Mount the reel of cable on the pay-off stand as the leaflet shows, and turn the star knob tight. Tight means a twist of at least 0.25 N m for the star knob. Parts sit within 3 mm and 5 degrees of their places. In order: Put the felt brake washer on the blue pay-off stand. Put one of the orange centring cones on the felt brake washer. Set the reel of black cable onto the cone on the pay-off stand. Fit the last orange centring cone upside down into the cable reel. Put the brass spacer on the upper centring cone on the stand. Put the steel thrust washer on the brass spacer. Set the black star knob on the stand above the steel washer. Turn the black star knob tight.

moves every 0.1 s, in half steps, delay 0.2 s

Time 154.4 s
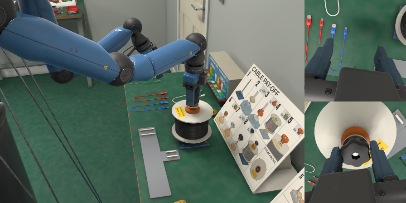C533 R534661498499600500447500415047e472598447 L502655547541591506514500401070e410631513

hold
R502500500500516500500
R502500502500536500500
R500500500500554500500
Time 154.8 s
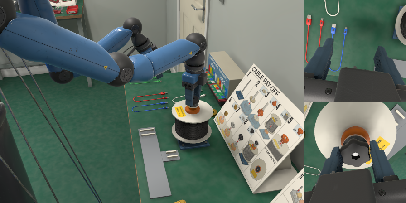C533 R534661498499600500440500420047e472598447 L502655547541591506514500401070e410631513

R500500500500562500500
R500502502500556500500
R500502502500544500500
R500502502500524500500
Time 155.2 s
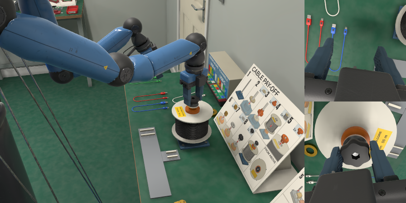C533 R534661498500600500413500451047e472598447 L502655547541591506514500401070e410631513

R500502502500508500500
hold
hold
R500500502500516500500
